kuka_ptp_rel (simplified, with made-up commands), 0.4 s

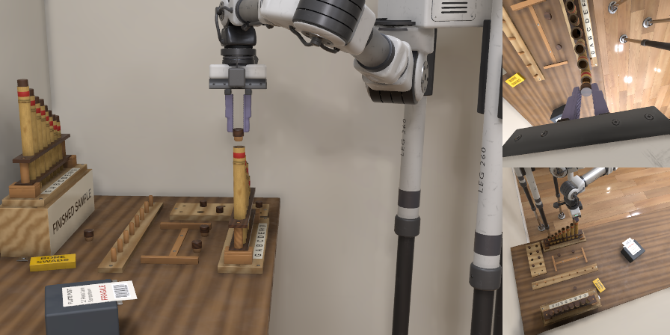R joints -51 110 74 137 68 93 22, 534 -93 1036, 4 13 -99, -94 33 0, 21. Torso joints 655. Base. Camera 898 1299 1308, -26 -93 -24, -96 27 -1

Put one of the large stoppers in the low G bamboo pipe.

PTP_REL {A1 0.14, A2 -0.40, A3 1.20, A4 0.67, A5 1.10, A6 -0.71, A7 -0.47}
GRIP(17.1)
